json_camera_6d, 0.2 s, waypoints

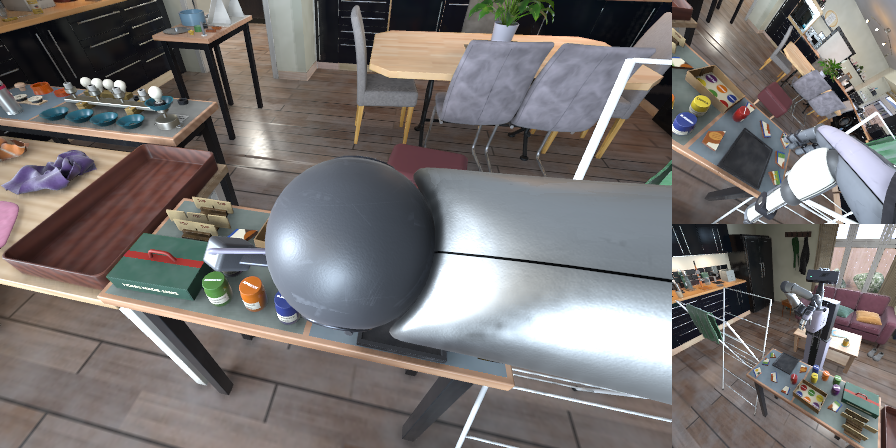R 34 64 316, 0 70 71, 41 -65 64, 81, tips 13 -10 103, 18 89 104, 3 90 105, -11 90 102. Base. Camera 1436, 0 -70 -71
{"arm": {"position": [0.034, 0.064, 0.316], "rotation": [-0.911, -0.295, 0.289, 0.413, -0.650, 0.638], "gripper": 0.081, "thumb": [0.013, -0.010, 0.103], "index": [0.018, 0.089, 0.104], "middle": [0.003, 0.090, 0.105], "ring": [-0.011, 0.090, 0.102]}, "base": [0.000, 0.000, 0.000]}

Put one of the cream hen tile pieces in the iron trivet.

{"arm": {"position": [0.034, 0.064, 0.316], "rotation": [-0.911, -0.295, 0.289, 0.413, -0.650, 0.638], "gripper": 0.081, "thumb": [0.013, -0.010, 0.103], "index": [0.018, 0.089, 0.104], "middle": [0.003, 0.090, 0.105], "ring": [-0.011, 0.090, 0.102]}, "base": [0.004, 0.061, 0.009]}
